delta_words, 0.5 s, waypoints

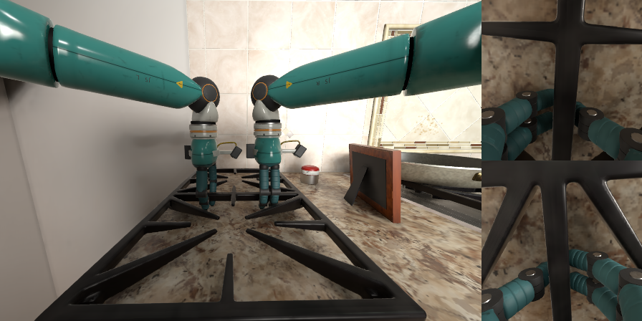R 60 160 354, 1 100 0, 2 0 -100, 7, tips 0 -13 146, 12 11 147, -12 11 147. L -81 163 353, 0 100 0, 2 0 -100, 6, tips 0 12 145, 12 -11 147, -12 -11 147. Base. Head 0 10. Camera 188, 0 18 98, 100 0 0

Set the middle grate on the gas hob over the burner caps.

R right 0 close 7t500511495i500490497m500490497 L right 0 close 6t500488495i500511497m500510496 B500500500
